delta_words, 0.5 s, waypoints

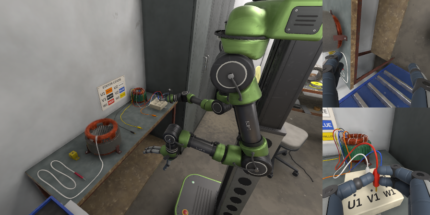R 5 677 1256, -66 23 71, 71 -12 70, 6, tips 0 -12 128, 12 11 130, -12 11 130. L -28 708 581, -59 77 24, 71 64 -29, 126, tips 0 75 145, 12 -74 147, -12 -74 147. Base. Camera 1578, 0 53 85, 100 0 0

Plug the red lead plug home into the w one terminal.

R right 5 down 16 away 36 tipaway 8 cw 3 tipleft 9 close 6t500507497i500494497m500493496 L right 0 B500500500
